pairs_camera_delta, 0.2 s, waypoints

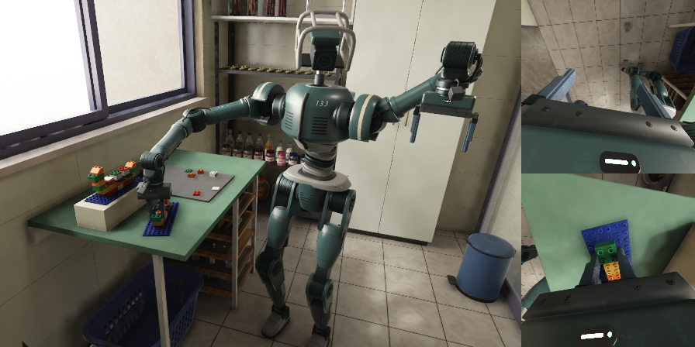R -378 150 1231, -4 93 38, -100 0 -9, 30. L 452 -80 859, -4 93 37, -83 -24 51, 110. Base. Camera 679, 4 -93 -37

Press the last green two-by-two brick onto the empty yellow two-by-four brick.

R: position x=+0 y=+6 z=+2 rotation rx=+0.3 ry=-0.1 rz=+0.0 grip=-10 | L: position x=+0 y=+0 z=+0
